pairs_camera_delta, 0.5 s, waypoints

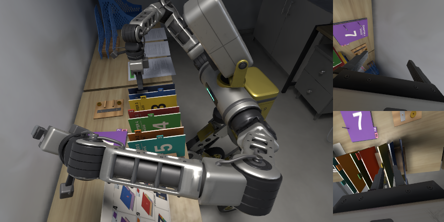R -110 -113 809, 6 78 63, -10 -62 78, 26. L -270 71 493, -65 -6 76, -67 -43 -60, 110. Base. Camera 728, -5 -68 -74

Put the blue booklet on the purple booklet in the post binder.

R: position x=+44 y=+0 z=+19 rotation rx=+8.4 ry=-0.9 rz=-0.7 | L: position x=+0 y=+0 z=+0 rotation rx=-0.1 ry=+0.1 rz=+0.1 | base forward=+0 left=+0 turn_left=+0.0
